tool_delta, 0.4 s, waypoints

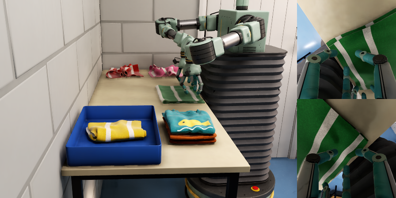R 229 456 1688, 12 99 1, 97 -12 21, 52, tips 0 -33 147, 30 17 147, -30 17 147. L 236 454 1519, 11 99 1, -99 11 -13, 52, tips 0 34 147, 30 -17 147, -30 -17 147. Base. Camera 506, 0 31 95, 100 -1 0

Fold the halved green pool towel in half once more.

R495495477501501446501t500499500i500500500m500500500 L513537471496499483501t500501500i500500500m500500500 B500500500
